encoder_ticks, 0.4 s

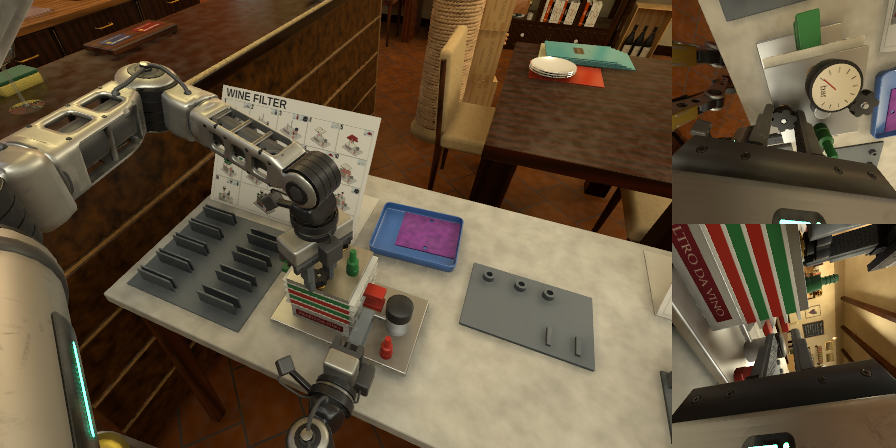R joints 4 11 -56 95 -85 -24 5, 426 80 96, 86 51 0, 1 0 100, 21. L joints 87 47 -99 115 83 -81 165, 391 167 151, 1 0 -100, 99 10 1, 29. Torso joints 473. Base. Camera 192 -179 662, 40 59 -70, 82 -57 -1
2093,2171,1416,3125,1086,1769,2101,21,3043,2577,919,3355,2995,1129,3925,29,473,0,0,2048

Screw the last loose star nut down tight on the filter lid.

2093,2171,1416,3127,1089,1770,2098,21,3058,2576,903,3358,3001,1140,3665,0,472,0,0,2048
